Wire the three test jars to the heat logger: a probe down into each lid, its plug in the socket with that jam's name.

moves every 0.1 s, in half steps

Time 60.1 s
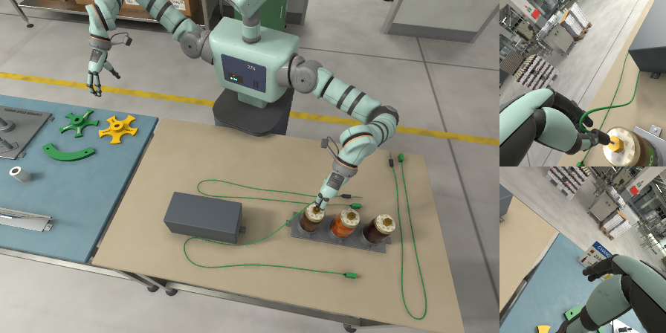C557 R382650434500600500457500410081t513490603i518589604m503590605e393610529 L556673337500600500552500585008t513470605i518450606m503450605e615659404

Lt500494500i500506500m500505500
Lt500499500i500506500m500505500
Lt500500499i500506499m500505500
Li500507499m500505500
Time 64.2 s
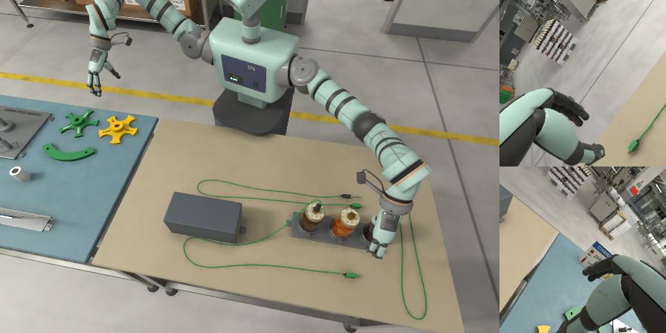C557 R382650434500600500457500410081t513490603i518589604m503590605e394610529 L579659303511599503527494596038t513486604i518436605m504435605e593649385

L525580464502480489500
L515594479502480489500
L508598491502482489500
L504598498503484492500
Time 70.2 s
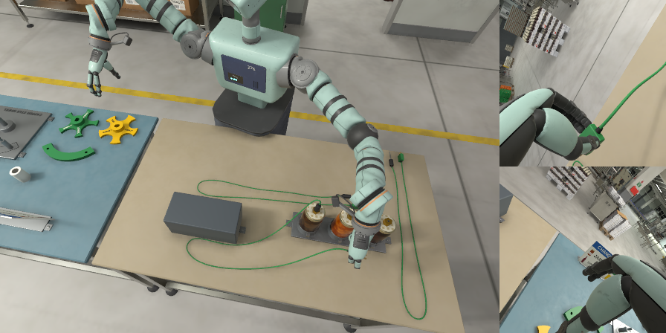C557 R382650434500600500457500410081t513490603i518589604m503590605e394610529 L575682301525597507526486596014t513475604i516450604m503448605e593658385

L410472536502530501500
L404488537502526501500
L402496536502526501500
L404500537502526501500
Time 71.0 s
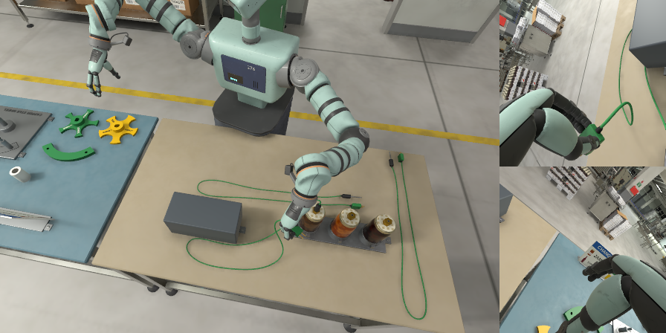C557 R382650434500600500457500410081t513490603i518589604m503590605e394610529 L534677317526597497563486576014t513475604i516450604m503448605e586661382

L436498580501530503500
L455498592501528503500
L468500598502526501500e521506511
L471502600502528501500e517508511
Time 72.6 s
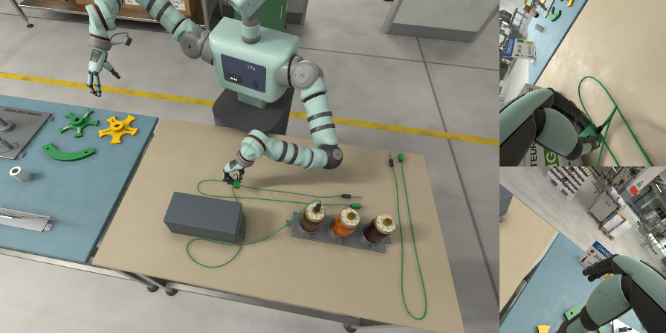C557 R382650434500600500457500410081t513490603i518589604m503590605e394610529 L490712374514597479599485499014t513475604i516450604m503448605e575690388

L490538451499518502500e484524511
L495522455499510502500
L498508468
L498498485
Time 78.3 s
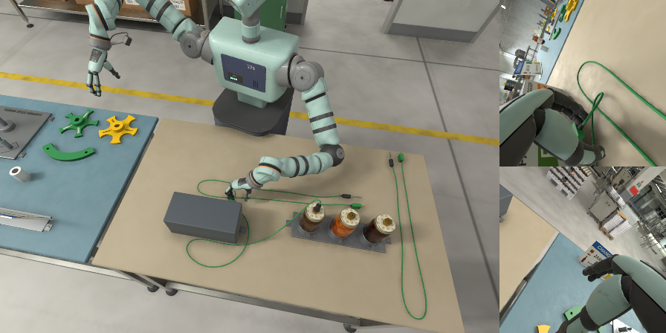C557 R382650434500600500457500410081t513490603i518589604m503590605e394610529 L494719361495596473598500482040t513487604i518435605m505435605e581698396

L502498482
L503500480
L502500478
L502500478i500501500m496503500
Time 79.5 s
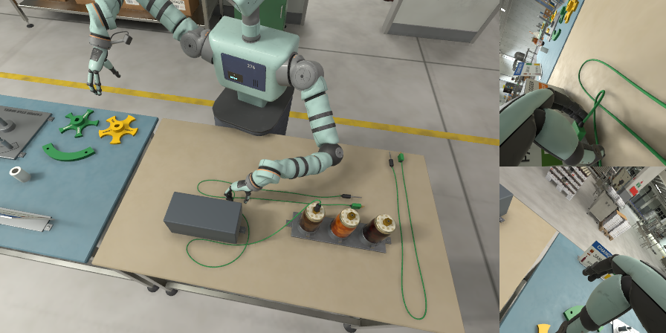C557 R382650435500600499457500410081t513490603i518589604m503590605e394610529 L494719360494596473598500480041t513486604i517433605m506432605e580698395

L503496525t501482496i500512498m497507498
L502476534t503468489i500523494m500513496e509498501
L507450538500496500500t505461482i500528490m501517495e511484493
L523428543500492500500t499512503i501495501m500500501e526466488
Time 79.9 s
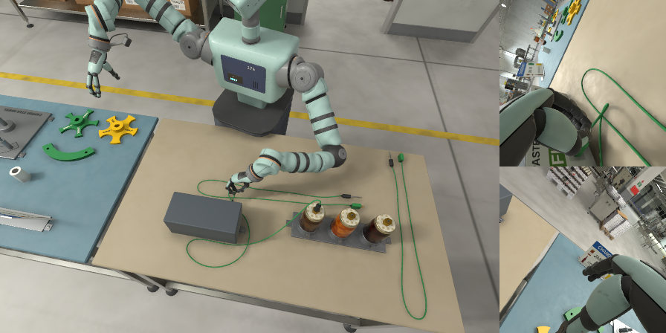C557 R382650433500600500457500410081t513490603i518589604m503590605e393610529 L495712366496596473599500484000t515457596i517452601m504446602e583696395

L542422543502484501500e541454490
L569440526504470500500e562456506
L589462508509458501500i500495501m500497501e580458526
L601476497511452502500e587460542
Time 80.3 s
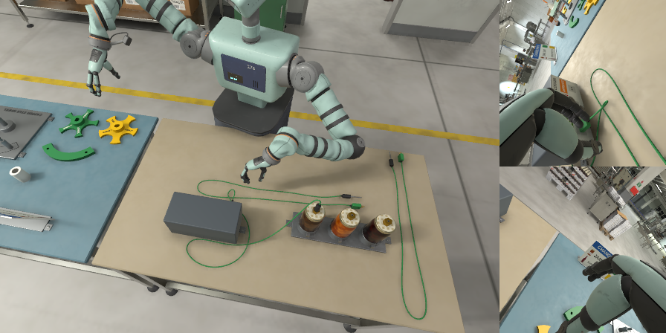C557 R382650434500600500457500410081t513490603i518589604m503590605e393610529 L511701371501597476600501509031t512482604i518438605m503438605e596687397

L606484496509450501500t500502500e588460552
L608490497509450501500e584462562
L606492496508450503500e576466571
L606494496508450503500e566474576
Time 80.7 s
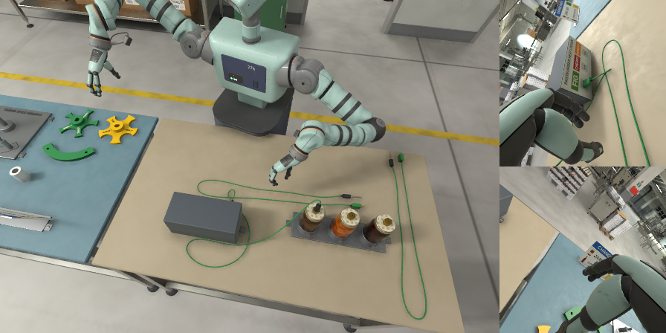C557 R382650434500600500457500410081t513490603i518589604m503590605e393610529 L534699370507598484589502545032t512483604i518438605m503438605e615679410

L606498496508450503500e555484579
L606502496508450503500e543496579
L609504495507450504500e534508582
L609506495505448503500e526514580
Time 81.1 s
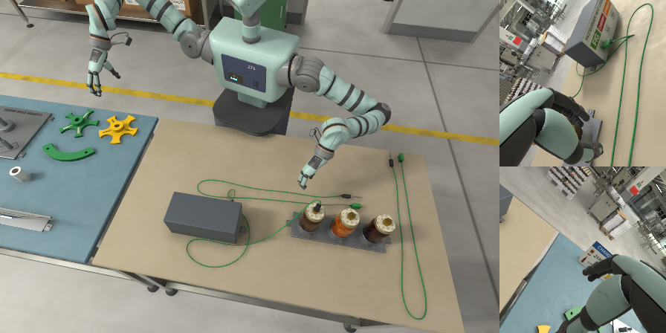C557 R382650434500600500457500410081t513490603i518589604m503590605e393610529 L558700369507599492566501575032t512483604i518438605m503438605e625679429

L609508495505448503500e518514573
L609512495505450503500e513516570
L608516497504450505500e506518565
L605522497504450505500e502520560
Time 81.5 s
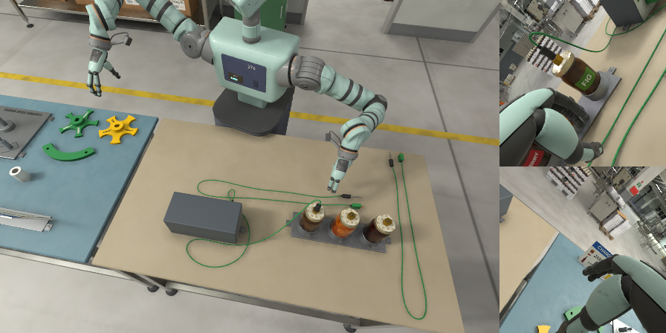C557 R382650434500600500457500410081t513490603i518589604m503590605e393610529 L581703367504600498533500594032t512483604i518438605m503438605e628683444

L598530497504454505500e495524549
L581544499502464504500
L562554499502474501500
L542548500500484500500
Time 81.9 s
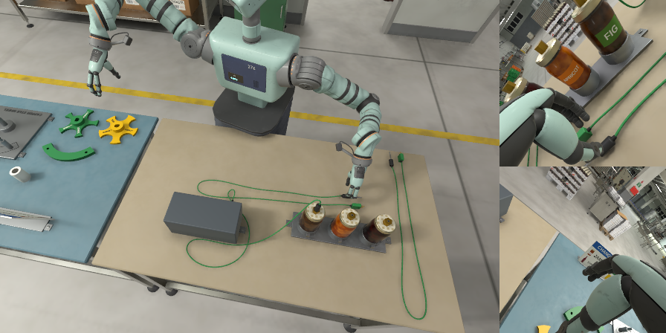C557 R383650434500600500457500410081t513490603i518589604m503590605e393610529 L596714367501600501510499600032t512483604i518438605m503438605e626689454

L525532501500492500500
L512516500
hold
L501498503
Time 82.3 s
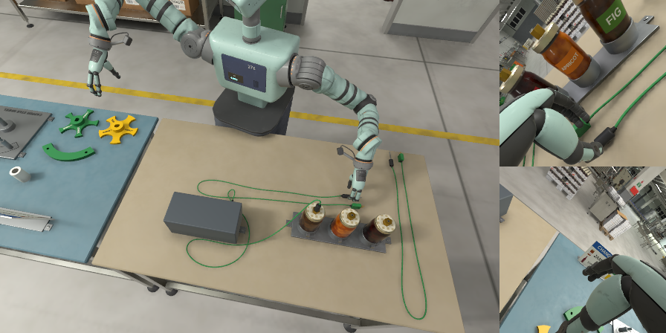C557 R382650434500600500457500410081t513490603i518589604m503590605e393610529 L599717366501600501508499600032t512483604i518438605m503438605e625692456

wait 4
L499496502
hold
hold
hold
L497518501499502502500
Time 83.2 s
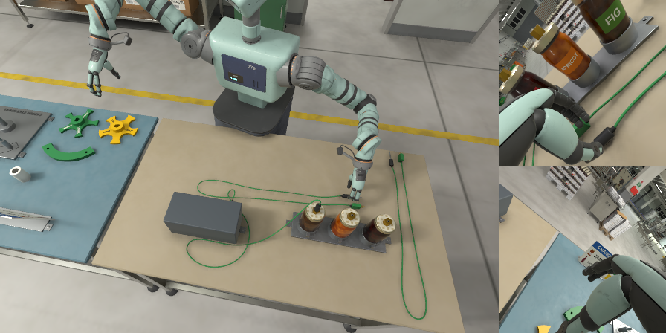C557 R382650434500600500457500410081t513490603i518589604m503590605e393610529 L598717367501600501508499600032t512483604i518438605m503438605e625692456

L493538500498506503500
L494538501e479534511
L499528502
L500514500
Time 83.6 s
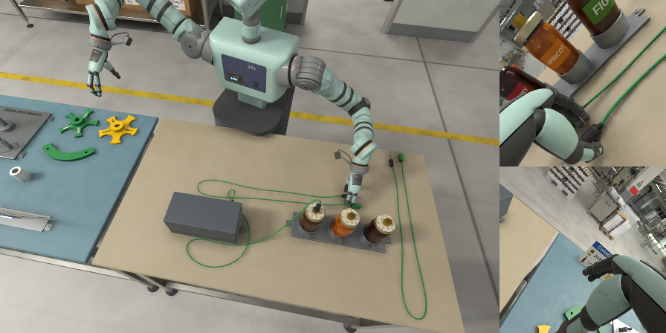C557 R382650434500600500457500410081t513490603i518589604m503590605e393610529 L597725366500600500510500599032t512483604i518438605m503438605e621698458

L500502500
hold
hold
Lt500497500i500502500m500502500
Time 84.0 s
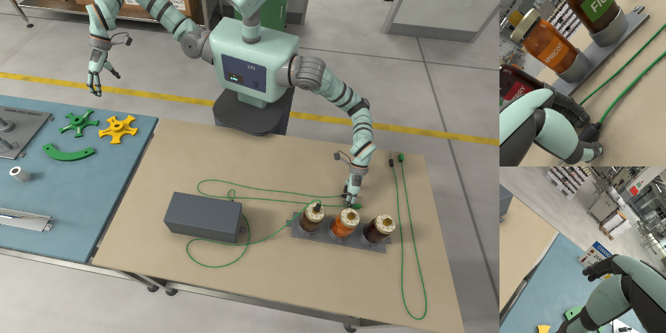C557 R382650434500600500457500410081t513490603i518589604m503590605e393610529 L597726366500600500510500599032t512483604i518438605m503438605e621698458

Lt500495500i500504500m500504500
Li500504500m500504500
Lt500496500i500504500m500504500
Lt500496500i500504500m500504500
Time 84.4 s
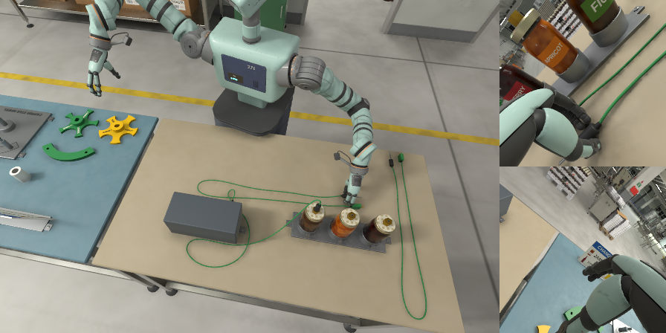C557 R382650434500600500457500410081t513490603i518589604m503590605e393610529 L597726366500600500510500599023t513478604i518443605m504443605e621698458

Li500504500m500504500
Lt500497500i500504500m500504500
Lt500497500i500505500m500504500
Lt500496500m500504500
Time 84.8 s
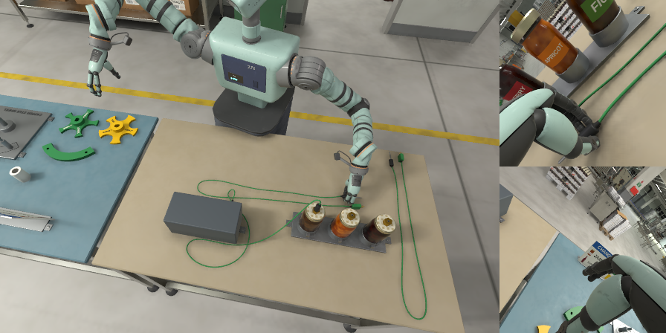C557 R382650434500600500457500410081t513490603i518589604m503590605e393610529 L597726366500600500510500599015t513475604i518448605m504448605e621698458

Lt500496500i500505500m500505500
Lt500499500i500501500m499500500
L501498503t501494498i500504498m500501499
Lt501488496i500507497m500502498
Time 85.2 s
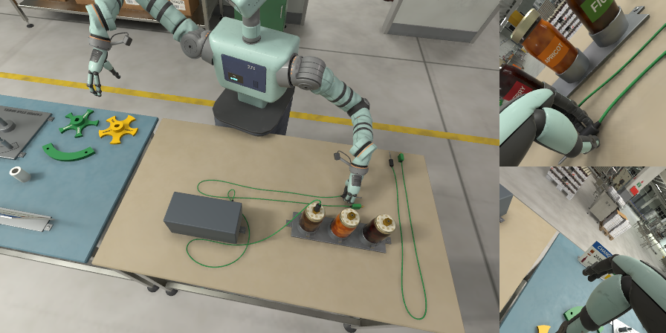C557 R382650434500600500457500410081t513490603i518589604m503590605e393610529 L597726366500600500510500599013t513474605i518449605m503448605e621698458

Lt501485495i499509497m501504498
L499494502i499509497
L499474502m500505499
L500452500498500503500
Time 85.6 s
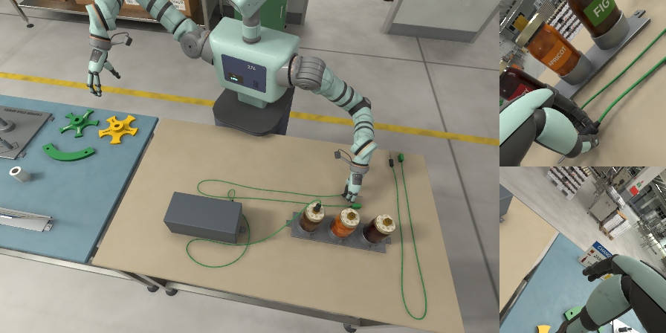C557 R382650434500600500457500410081t513490603i518589604m503590605e393610529 L597722366500600500510500599011t513473604i517449605m503449605e622697457

L500436493494502513500m500505498
L498426487490502524500
L498430480487502536500e501498491
L497438475486504545500e492512486
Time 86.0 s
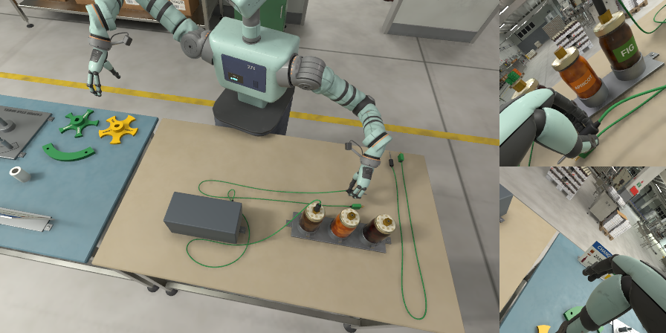C557 R382650434500600500457500410081t513490603i518589604m503590605e393610529 L596709363482598494511508599011t513473604i517449605m503449605e624693456

L495440474488504549500e493510481
L495440474491504549500e493508474
L495442471491504549500
L495444471493504550500
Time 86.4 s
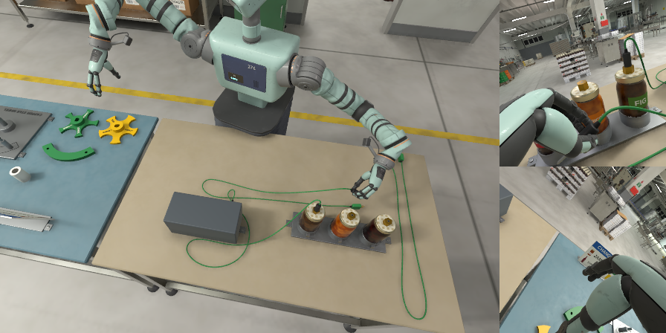C557 R382650434500600500457500410081t513490603i518589604m503590605e393610529 L594695356443581488509520598011t513473604i517449605m503449605e622695450

L495444471497504550500
L493444470500504549500
L491446469503504549500
L491446469504504550500
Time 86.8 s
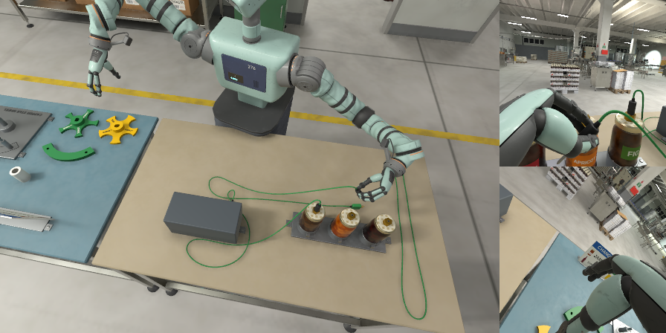C557 R383650434500600500457500410081t513490603i518589604m503590605e393610529 L591683349419558491504522597011t513473604i517449605m503449605e621695441

L491446469507504549500
L490446470510504549500
L490448468511504547500
L487452464514502546500
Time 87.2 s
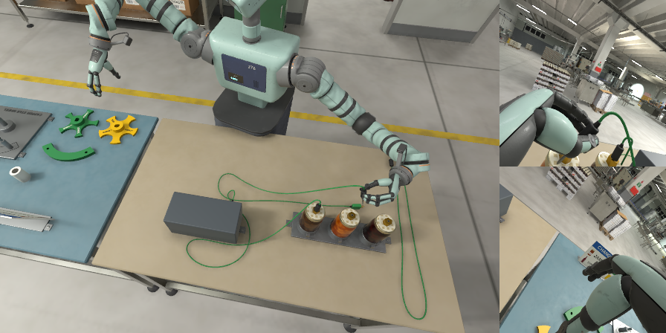C557 R383650434500600500457500410081t513490603i518589604m503590605e393610529 L589671342403524497501515599011t513473604i517449605m503449605e619694432

L482474453515502540500
L478498449512502531500
L484516464507500519500
L492522486
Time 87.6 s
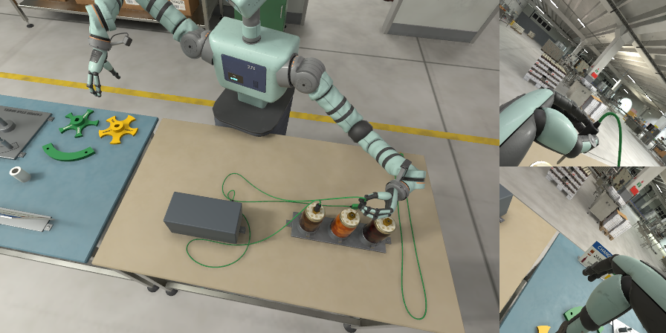C557 R382650433500600500457500410081t513490603i518589604m503590605e393610529 L585670331400500500500506600011t513473604i517449605m503449605e614695423

L498514499
L501502503500500500500
hold
hold
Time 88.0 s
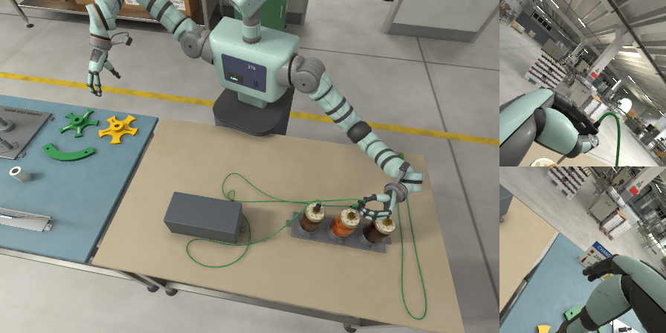C557 R383650434500600500457500410081t513490603i518589604m503590605e393610529 L585671331400500500500506600011t513473604i517449605m503449605e613696422

hold
L498498503504500500500
L499502506508500503500
L499506506508500503500
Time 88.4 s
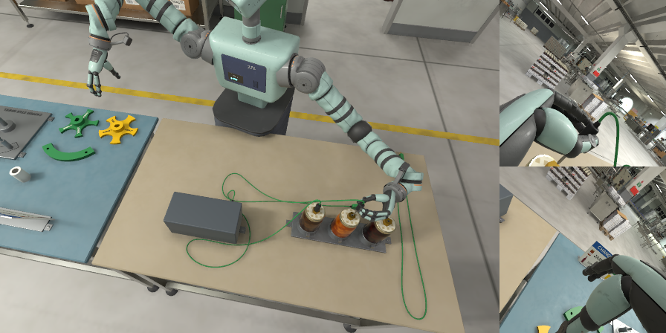C557 R382650434500600500457500410081t513490603i518589604m503590605e393610529 L584672331400499500500502600011t513473604i517449605m503449605e613696423

L500506504
L499506502
L499506502
L499506502
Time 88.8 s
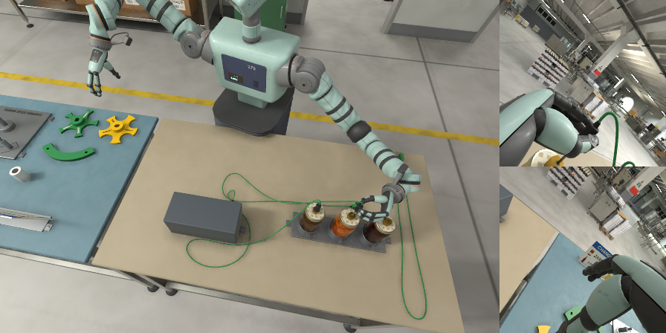C557 R382650434500600500457500410081t513490603i518589604m503590605e393610529 L584674331400498500500500600011t513473604i517449605m503449605e613697424

L501506503
L501506503
L501508503
L499508502
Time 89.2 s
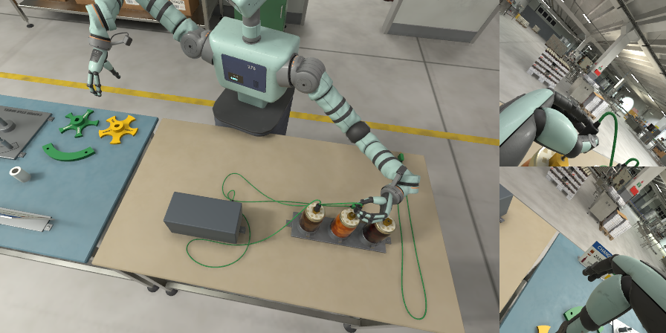C557 R383650434500600500457500410081t513490603i518589604m503590605e393610529 L584677331400498500500500600011t513473604i517449605m503449605e612698424

L499506502
L501506503
L501506503
hold
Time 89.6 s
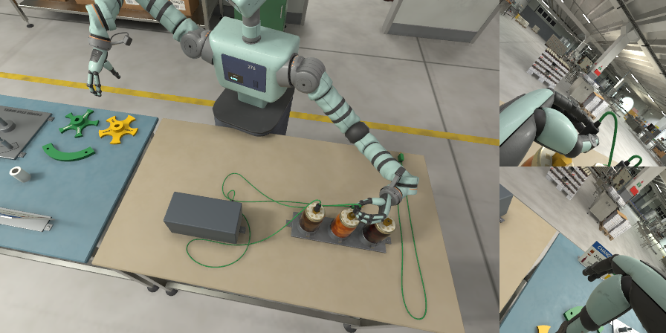C557 R382650434500600500457500410081t513490603i518589604m503590605e393610529 L584678332400498500500501600011t513473604i517449605m504449605e612699424

hold
hold
L501498503499500497500t500491497i500506498m500503499
L501496503497500493500t500498500i500501500m500501500
L500492500493502484500t500501500i500499500m500499500
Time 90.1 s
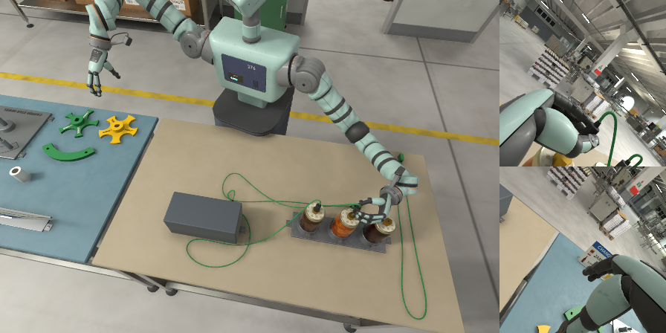C557 R382650434500600500457500410081t513490603i518589604m503590605e393610529 L584678332400501500500502600012t513473604i518449605m504449605e612698424

L499486502488504474500t500501500i500498500m500498500
L499482502484506464500t500502500i500498500m500498500
L498480503481506458500t500502500i500497500m500497500
L498480503484506454500
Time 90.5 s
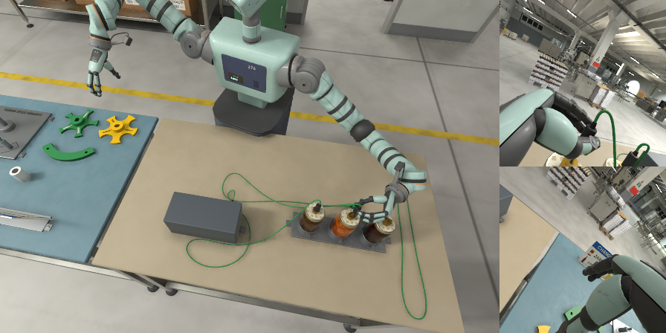C557 R383650434500600500457500410081t513490603i518589604m503590605e393610529 L584676331404526503506512599017t513476604i518447605m503447605e615692421

L496478502485508453500i500498500m500498500
L496478502485508453500e514460485
L496480502486506454500t500501500i500499500m500499500e512464489
L495482504487506452500m500499500
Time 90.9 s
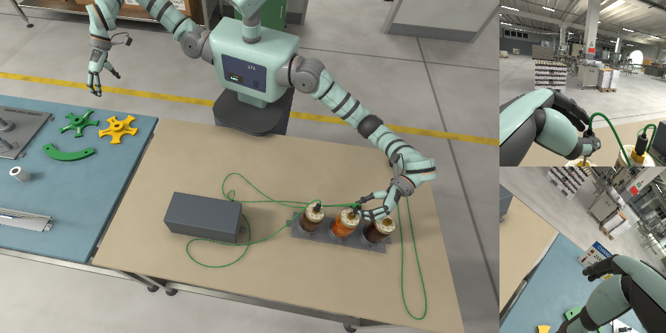C557 R383650434500600500457500410081t513490603i518589604m503590605e393610529 L584674331419559502517519597020t513477604i518445605m503445605e618684419

L495486504490508451500
L493488503492508453500
L493490503492506453500
L493492503493506451500
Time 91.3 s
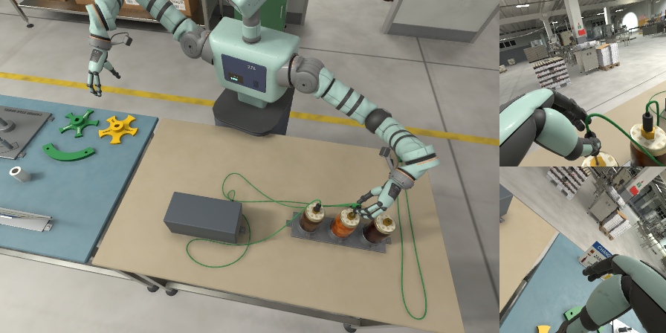C557 R383650434500600500457500410081t513490603i518589604m503590605e393610529 L583673332447585501529517594021t513477604i518444605m503444605e621673417

L493494503495508452500
L492494505497508451500
L492494505497506451500
L493494503497506456500
